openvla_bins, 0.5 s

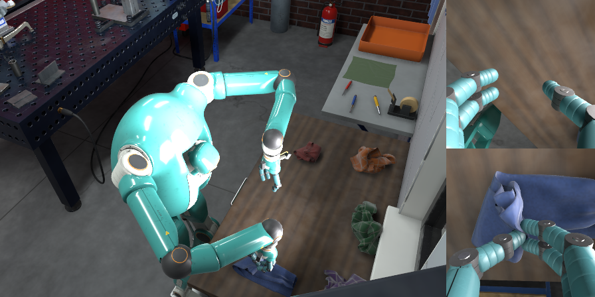R 126 405 1347, -9 66 75, 85 44 -29, 0, tips 0 -3 141, 12 8 145, -12 8 144. L 183 133 1500, 5 71 70, 42 62 -66, 49, tips 0 34 145, 12 -33 147, -12 -33 147. Base. Camera 2078, -4 -71 -70

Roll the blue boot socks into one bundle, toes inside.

142 144 133 133 113 123 0 128 128 128 128 128 128 128 128 128 128 128 128 128 128 128 101 128 128 128 128 128 128 128 128 128 128 128 128
